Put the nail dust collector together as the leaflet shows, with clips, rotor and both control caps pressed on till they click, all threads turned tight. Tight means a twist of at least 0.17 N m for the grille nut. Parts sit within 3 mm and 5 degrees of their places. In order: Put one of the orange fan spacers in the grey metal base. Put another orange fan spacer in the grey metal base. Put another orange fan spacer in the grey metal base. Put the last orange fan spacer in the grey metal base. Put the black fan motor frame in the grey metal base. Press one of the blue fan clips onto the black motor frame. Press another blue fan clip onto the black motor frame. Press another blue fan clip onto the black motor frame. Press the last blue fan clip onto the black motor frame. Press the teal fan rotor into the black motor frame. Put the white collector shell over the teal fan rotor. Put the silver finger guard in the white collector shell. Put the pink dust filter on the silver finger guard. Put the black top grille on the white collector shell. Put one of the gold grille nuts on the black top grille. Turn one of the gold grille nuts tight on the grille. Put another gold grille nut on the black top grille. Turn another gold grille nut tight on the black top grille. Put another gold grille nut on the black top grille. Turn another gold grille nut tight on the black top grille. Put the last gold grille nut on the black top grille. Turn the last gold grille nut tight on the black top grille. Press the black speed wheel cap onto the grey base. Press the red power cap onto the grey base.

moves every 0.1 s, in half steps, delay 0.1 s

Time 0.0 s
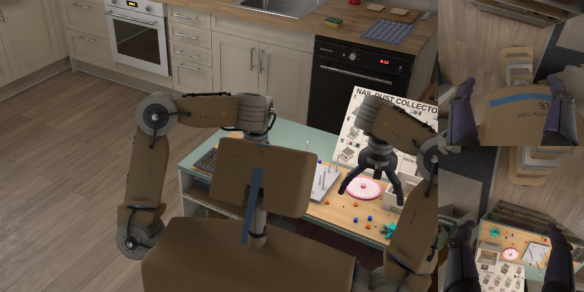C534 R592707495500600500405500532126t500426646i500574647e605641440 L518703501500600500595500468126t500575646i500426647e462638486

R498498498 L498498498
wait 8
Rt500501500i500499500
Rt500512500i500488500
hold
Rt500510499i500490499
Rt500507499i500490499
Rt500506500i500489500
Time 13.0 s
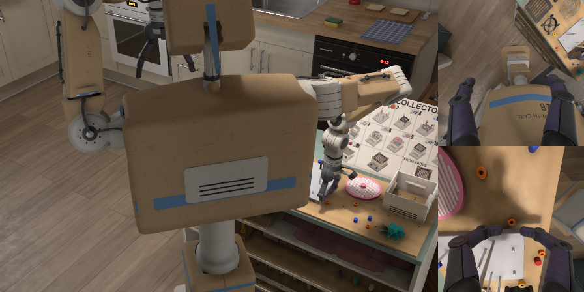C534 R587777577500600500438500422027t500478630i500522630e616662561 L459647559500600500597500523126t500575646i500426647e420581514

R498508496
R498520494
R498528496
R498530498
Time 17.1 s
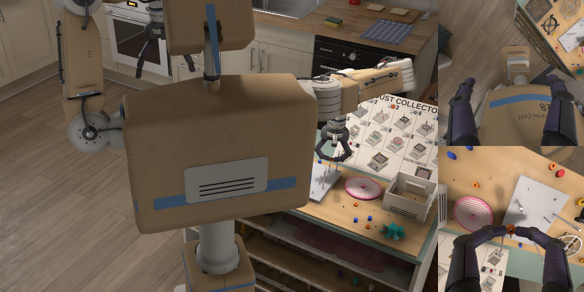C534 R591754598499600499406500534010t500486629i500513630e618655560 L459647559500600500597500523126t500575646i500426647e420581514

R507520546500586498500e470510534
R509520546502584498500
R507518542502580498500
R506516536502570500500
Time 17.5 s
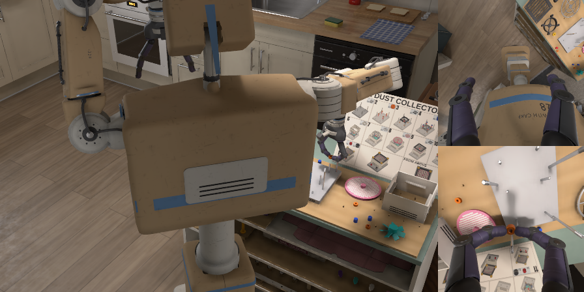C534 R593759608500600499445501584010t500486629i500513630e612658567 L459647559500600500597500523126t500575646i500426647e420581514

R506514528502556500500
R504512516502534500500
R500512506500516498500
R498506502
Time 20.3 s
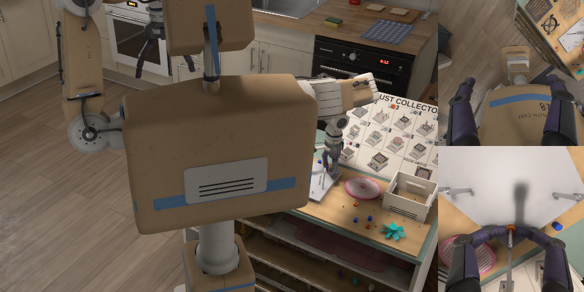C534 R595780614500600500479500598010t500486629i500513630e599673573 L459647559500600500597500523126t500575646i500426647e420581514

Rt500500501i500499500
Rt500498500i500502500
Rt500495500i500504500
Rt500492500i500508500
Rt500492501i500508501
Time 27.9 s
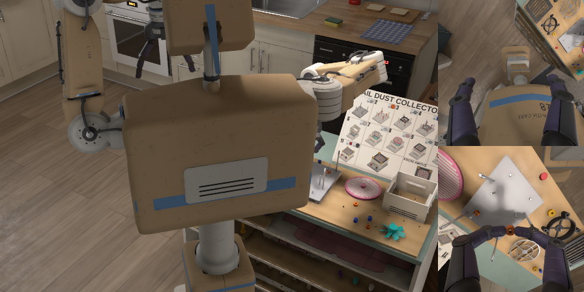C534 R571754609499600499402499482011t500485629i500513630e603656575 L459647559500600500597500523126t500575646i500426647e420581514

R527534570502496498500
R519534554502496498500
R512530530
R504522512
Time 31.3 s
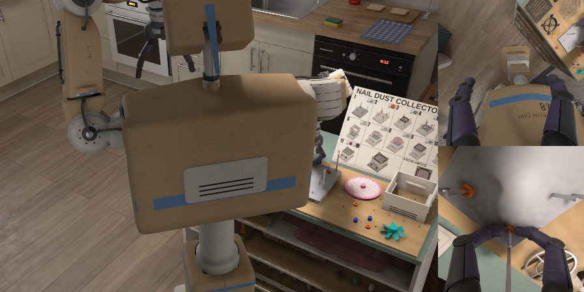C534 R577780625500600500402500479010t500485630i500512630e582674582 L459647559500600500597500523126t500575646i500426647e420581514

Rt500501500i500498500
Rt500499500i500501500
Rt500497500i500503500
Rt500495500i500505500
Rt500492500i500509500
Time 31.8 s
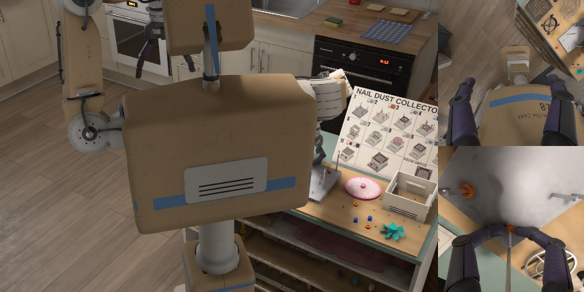C534 R577780625500600500402500479013t500484630i500514630e582674582 L459647559500600500597500523126t500575646i500426647e420581514

Rt500492500i500510500
Rt500494500i500509500
Rt500496501
hold
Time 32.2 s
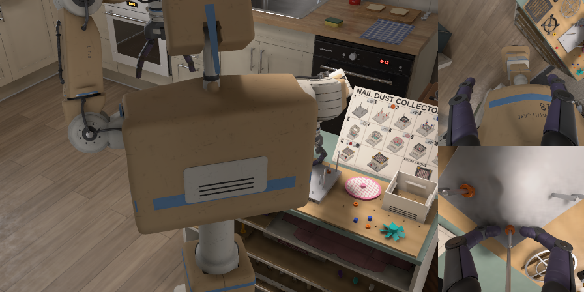C534 R577780625500600500402500479031t500475629i500523630e582674582 L459647559500600500597500523126t500575646i500426647e420581514

Rt500501501i500500501
Rt500505500i500498500
R500494496t500508498i500494498
R500482496i500494498
R500464494
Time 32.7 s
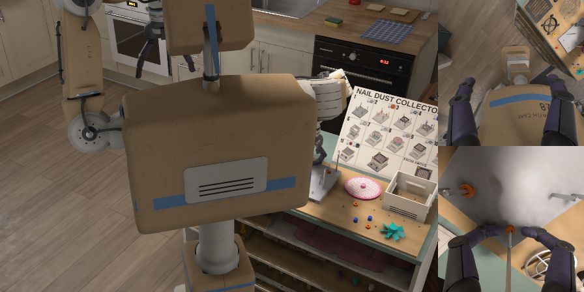C534 R577780625500600500402500479028t500479629i500523630e582674582 L459647559500600500597500523126t500575646i500426647e420581514

R504440486t500501500e540450501
R512420474498502500500t500496502i500500502
R521410462498504500500i500502502
R529414452500506500500
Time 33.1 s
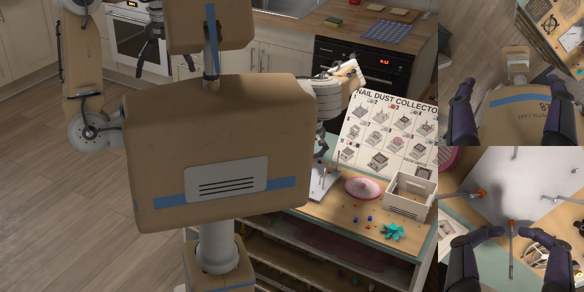C534 R579768623500600500402500480021t500481629i500519629e592664581 L459647559500600500597500523126t500575646i500426647e420581514

R539432441500506500500
R545456429498506500500
R551476419496508502500
R555490413498510502500
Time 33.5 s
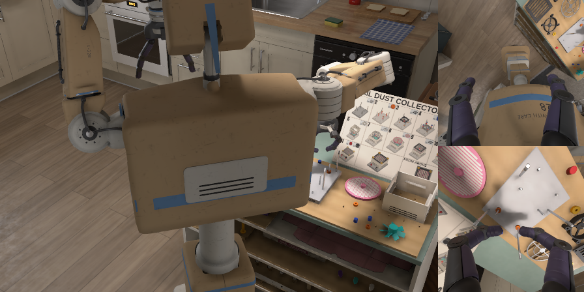C534 R587754610500600501401501484026t500478630i500521630e609655570 L459647559500600500597500523126t500575646i500426647e420581514

R557498409498510500500
R557500411498510500500
R553514417498508500500
R545532429500508500500
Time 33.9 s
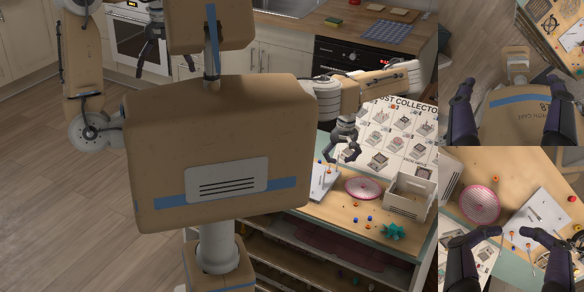C534 R600753591500600500400500492026t500478630i500521630e623653553 L459647559500600500597500523126t500575646i500426647e420581514

R537556438500506500500
R529572450500504500500
R525572460500504500500
R520562468500504500500
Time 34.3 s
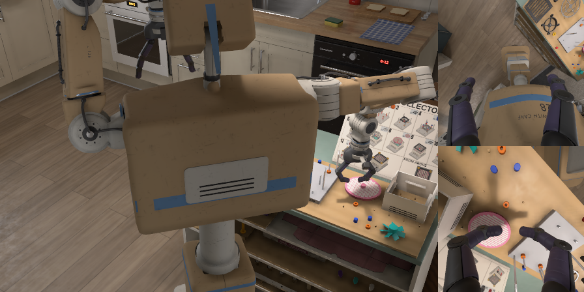C534 R608765578500600500400500496026t500478630i500521630e626655546 L459647559500600500597500523126t500575646i500426647e420581515

R510542480
R502524488
R500510494
hold
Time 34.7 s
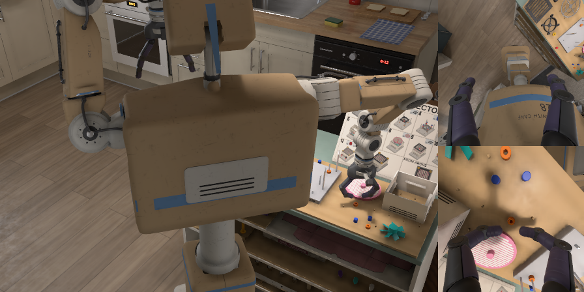C534 R611776573500600499400500498026t500478630i500521630e625659548 L459647559500600500597500523126t500575646i500426647e420581515

hold
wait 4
R498496500
hold
hold
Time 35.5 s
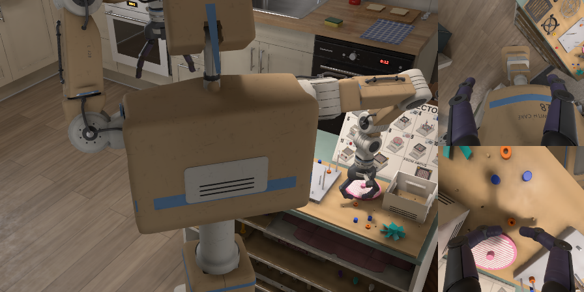C534 R611777574500600500400500498026t500478630i500521630e624659548 L459647559500600500597500523126t500575646i500426647e420581515

hold
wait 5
R498502496500514500500
R498506496500532500500e494502512
R498512496500546500500
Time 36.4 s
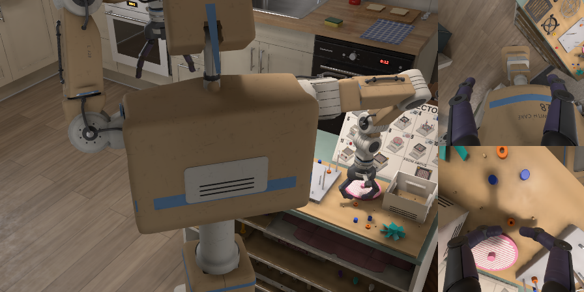C534 R611778573500600499400500506026t500478630i500521630e624659548 L459647559500600500597500523126t500575646i500426647e420581515

R498516498502552500500
R498520496500540500500
R498522496500522500500
R496518498
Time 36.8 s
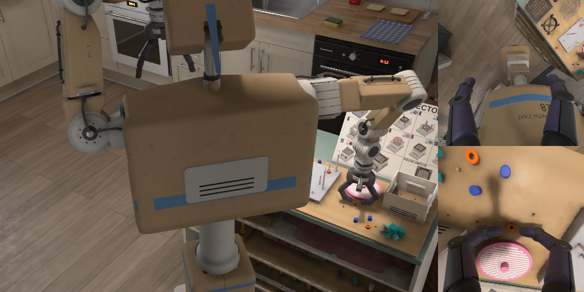C534 R611782573499600499407500537026t500478630i500521630e623661551 L459647559500600500597500523126t500575646i500426647e420581515

R500512498500502498500t500507500i500495500
R498506498
hold
Ri500496501
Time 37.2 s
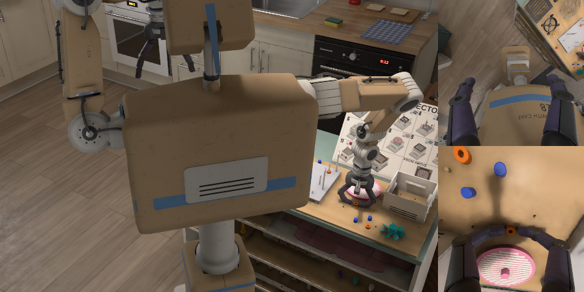C534 R611785573500600499408500539018t500483630i500518630e621664553 L458647559500600500597500523126t500575646i500426647e420581515

Ri500496501
Rt500502501i500496501
Rt500503500i500495500
R502500496500500500500
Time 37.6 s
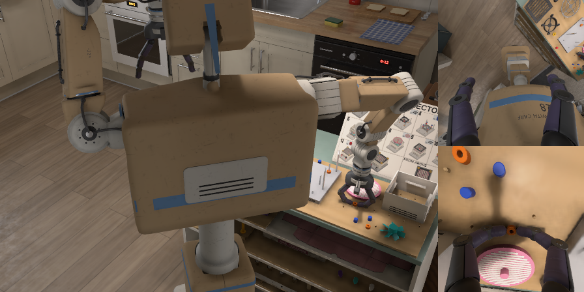C534 R610785574500600500408500539015t500485630i500516630e621664553 L459647559500600500597500523126t500575646i500426647e420581515

Rt500504500i500495500
Rt500500499i500498499
Rt500501499i500495498
Rt500502498i500494497
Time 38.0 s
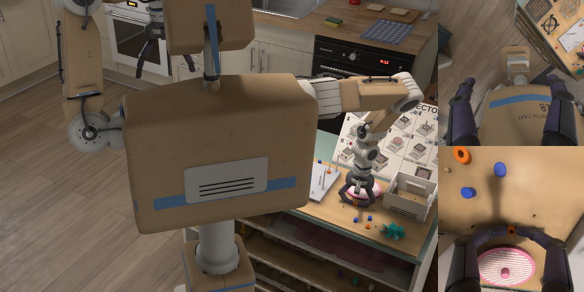C534 R611785574499600500408500539012t500486629i500515630e621664552 L459647559500600500597500523126t500575646i500426647e420581515

hold
Rt500503499
hold
hold
R500488496
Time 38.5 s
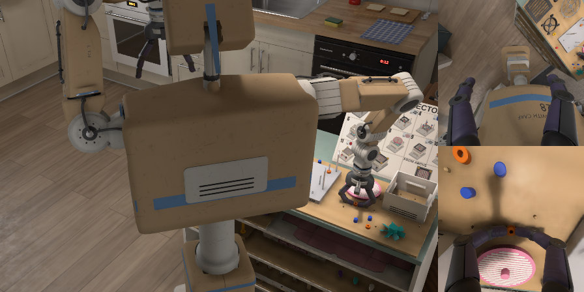C534 R611785573500600500408500539011t500486629i500514629e621664553 L459647559500600500597500523126t500575646i500426647e420581515

R498476498500498500500
R492464502500492500500
R486452508500482500500
R472438518500462500500
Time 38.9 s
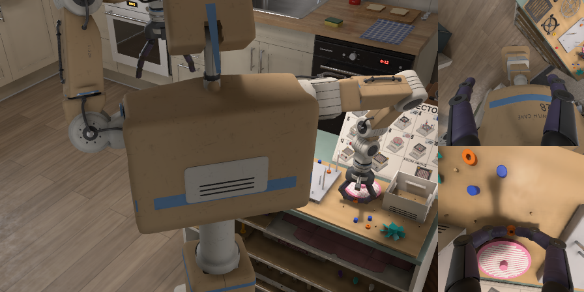C534 R610780574500600499406500535011t500486629i500514629e623661551 L459647559500600500597500523126t500575646i500426647e420581515

R458424529500442500500
R450416535500432500500
R445412539500426500500
R441420541500420500500
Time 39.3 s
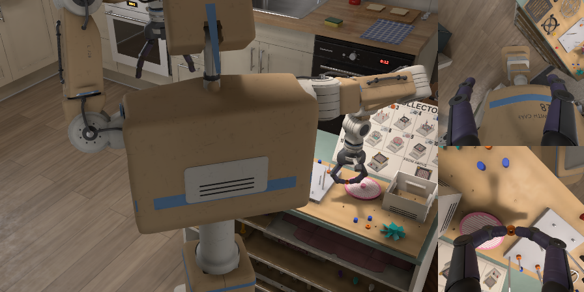C534 R601763581499600500400499492011t500486629i500514629e625656549 L459647559500600500597500523126t500575646i500426647e420581515

R439438543498416500500
R437464545498414498500e463490564
R435486545500412498500
R433502547500410500500
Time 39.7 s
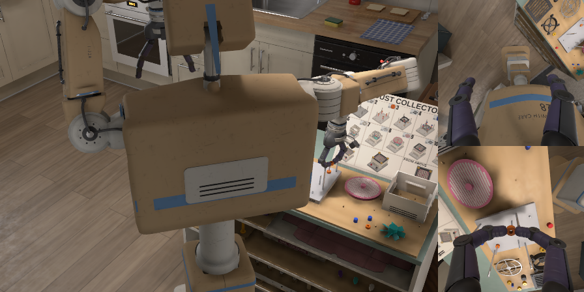C534 R588752592500600500426500433011t500486629i500514629e620653557 L459647559500600500597500523126t500575646i500426647e420581514

R435514543500414500500
R437522543500416500500
R437528541500416500500
R448526533502430500500e439508545
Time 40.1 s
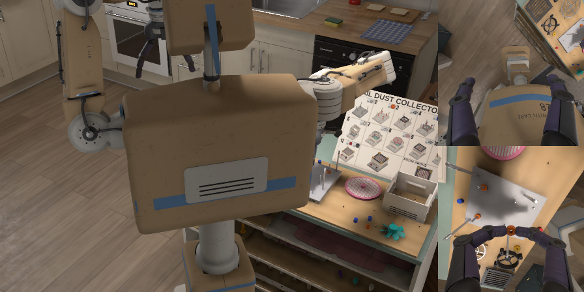C534 R574757602500600499483499401011t500486629i500513629e608655572 L459647559500600500597500523126t500575646i500426647e420581514

R460520525502446502500
R476516516502466502500
R488516504502484500500
R496508500502494500500
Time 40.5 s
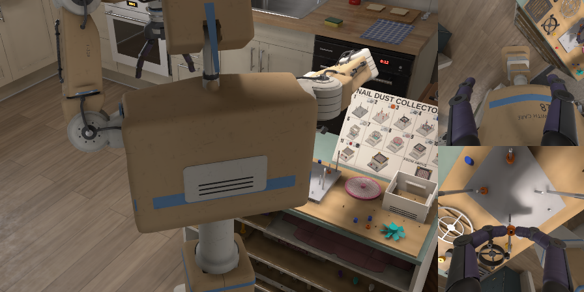C534 R566762608500600499519499402011t500486629i500513629e597657579 L459647559500600500597500523126t500575646i500426647e420581515

hold
hold
hold
hold
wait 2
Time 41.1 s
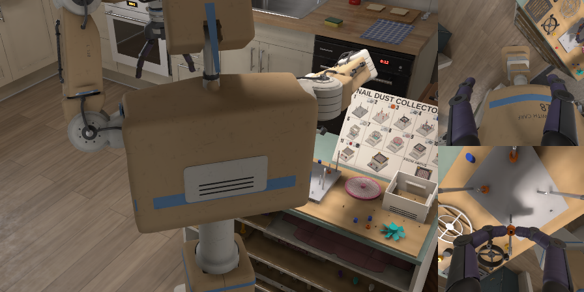C534 R566763608499600500521500402011t500486629i500513629e596658580 L459647559500600500597500523126t500575646i500426647e420581515

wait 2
R498510498
R498524498
R498526498
R498522496
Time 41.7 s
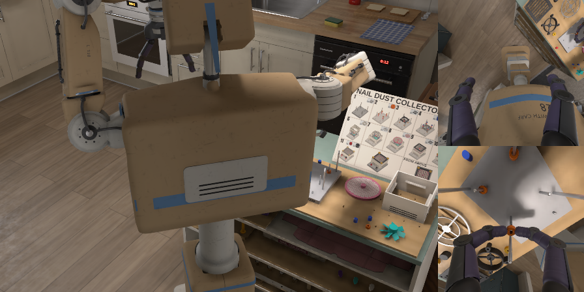C534 R566767608500600499521500402011t500486629i500513629e595659580 L459647559500600500597500523126t500575646i500426647e420581515

R498520498
R498524498
R500534496
R500540496
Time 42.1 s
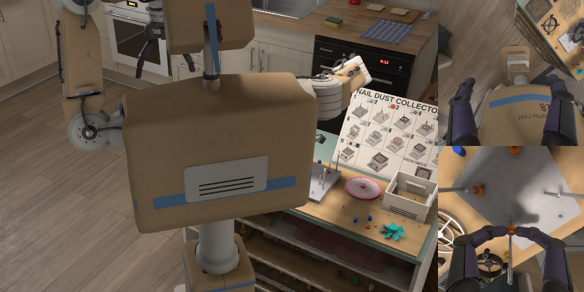C534 R566773608500600499521499402011t500486629i500513629e593663580 L459647559500600500597500523126t500575646i500426647e420581515

R498530498
R498518498
R498506498
hold
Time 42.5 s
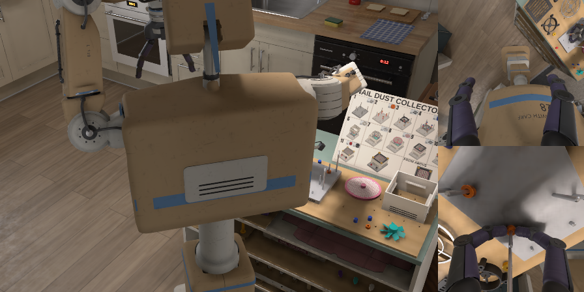C534 R566780608500600499520500402011t500486629i500513629e590668580 L459647559500600500597500523126t500575646i500426647e420581515

hold
Rt500502499i500498499
Rt500500499i500499500
Rt500498500i500502500
Rt500496500i500504500
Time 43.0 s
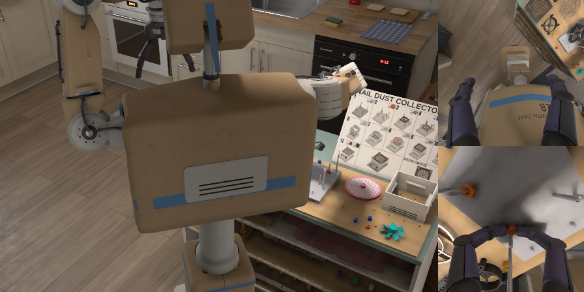C534 R566780608499600500520500402011t500486629i500514630e590668580 L459647559500600500597500523126t500575646i500426647e420581515

Rt500493500i500507500
Rt500493501i500507501
Rt500496501
hold
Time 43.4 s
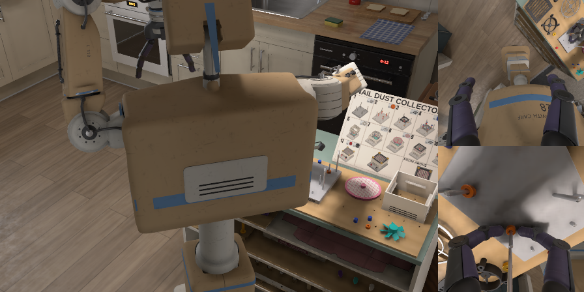C534 R566780608500600500520500402024t500479629i500520630e590668580 L459647559500600500597500523126t500575646i500426647e420581515

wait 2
Ri500501501
Rt500499501
R498490498
R498474498
R500452498
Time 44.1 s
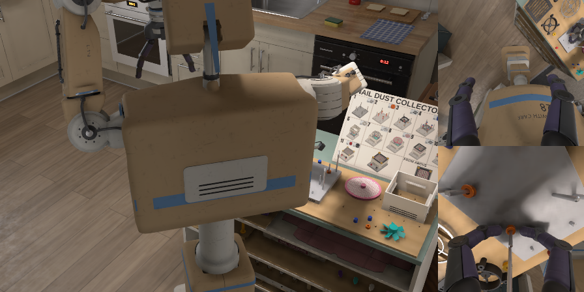C534 R566779608500600500521500402028t500477630i500522631e591668580 L459647559500600500597500523126t500575646i500426647e420581515

R500432496t500501500
R506426486i500499500
R518438472
R535448454498498500500
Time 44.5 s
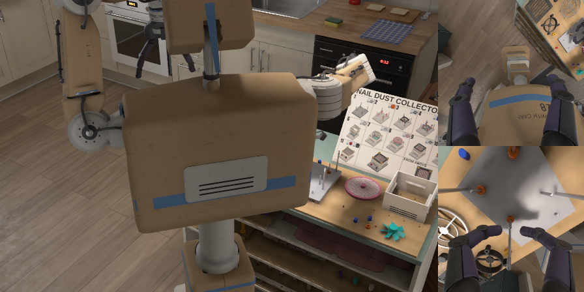C534 R567767607499600500520501402027t500478630i500522631e597660579 L459647559500600500597500523126t500575646i500426647e420581515

R549452435498496500500
R557456423
R561458419500496500500
R565470415
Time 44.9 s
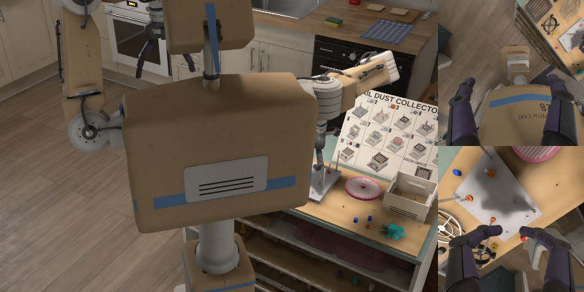C534 R577756594499600500522500402026t500478630i500521631e612654568 L459647559500600500597500523126t500575646i500426647e420581515

R565486415498496498500
R565504415
R561524417498498500500
R559540421498496500500
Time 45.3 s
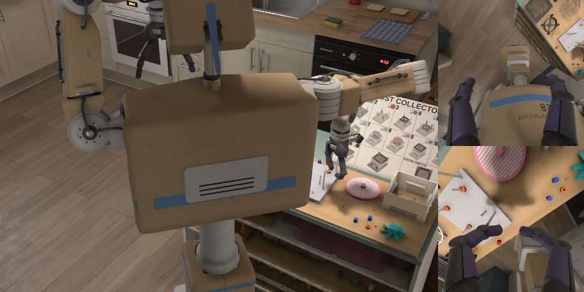C534 R592753576500600501525501403026t500478630i500521631e625652548 L459647559500600500597500523126t500575646i500426647e420581515

R559550423
R555552427500498500500
R557554425
R553550431502498500500
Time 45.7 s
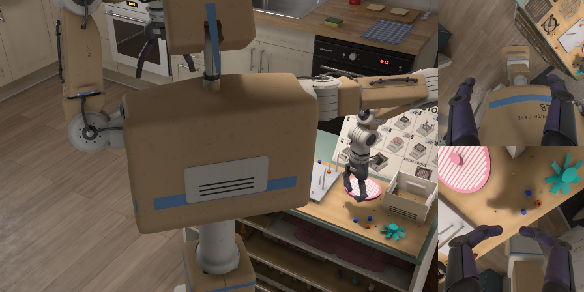C534 R604764559500600499527499404026t500478630i500521631e630652535 L459647559500600500597500523126t500575646i500426647e420581515

R543540443502496500500
R529530458
R514524476
R506516488
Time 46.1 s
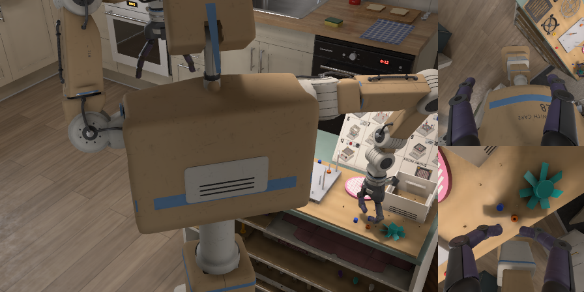C534 R614774547500600500529500404026t500478630i500521631e630652533 L459647559500600500597500523126t500575646i500426647e420581515

hold
hold
hold
L498498496
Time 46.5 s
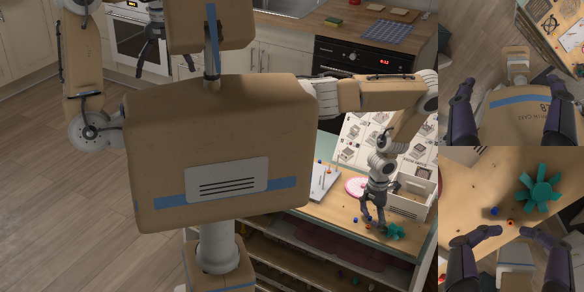C534 R615777546500600500529500404026t500478630i500521631e630653534 L459647559500600500597500523126t500575646i500426647e420581515

hold
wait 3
R496508498500506500500
R494520498500510500500
R496528498500508500500
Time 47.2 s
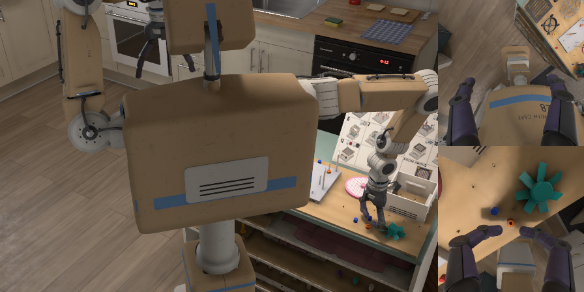C534 R615778546500600500527500404026t500478630i500521631e630654536 L459647559500600500597500523126t500575646i500426647e420581515

R498530498500506500500
R498522498e490522518
R498514496e496514504
Re498508502
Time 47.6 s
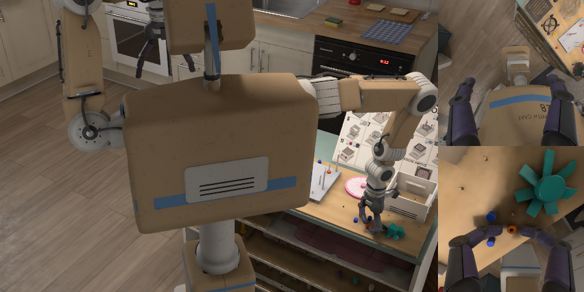C534 R614784546499600499523500403026t500478630i500521631e627659542 L459647559500600500597500523126t500575646i500426647e420581515

Rt500504500i500495500
hold
hold
Rt500503501i500496501
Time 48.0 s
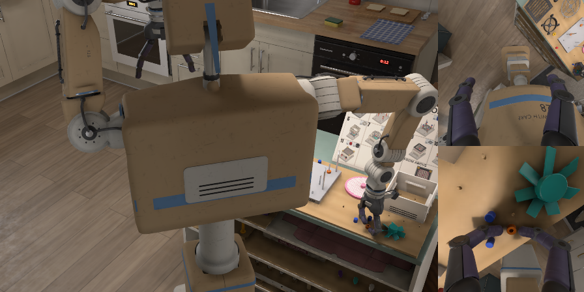C534 R614785546500600500523500403022t500480630i500519630e627660542 L459647559500600500597500523126t500575646i500426647e420581515

Ri500496501
Rt500503500i500496500
Rt500504500i500495500
Rt500504500i500495500
Rt500504500
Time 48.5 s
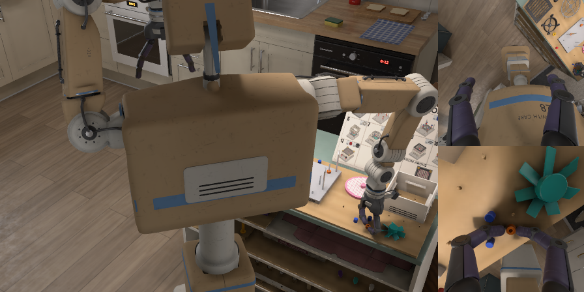C534 R614785546500600500523500403016t500483630i500515630e627660542 L459647559500600500597500523126t500575646i500426647e420581515

Ri500495500
Rt500500499i500498499
Rt500501499i500495498
R498502498t500502498i500494497
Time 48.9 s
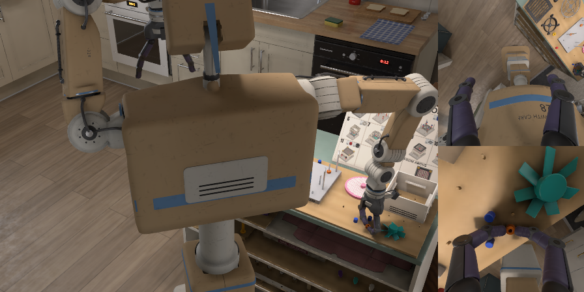C534 R614785546500600500523500403012t500484630i500513630e627660542 L459647559500600500597500523126t500575646i500426647e420581515

Rt500503499
hold
Ri500495499
hold
R498498498
R498488498
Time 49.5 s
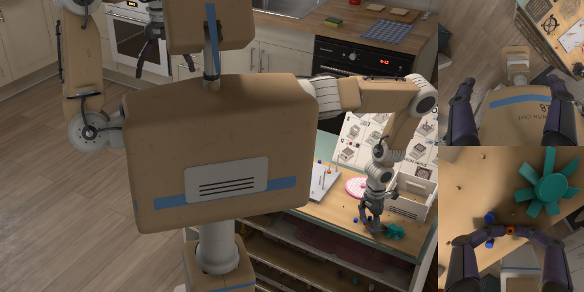C534 R614785546500600500523500403011t500484629i500512629e627660542 L459647559500600500597500523126t500575646i500426647e420581515

R498476498
R496460502500498500500t500504499i500495498
R490448512500490500500
R480446530500474500500
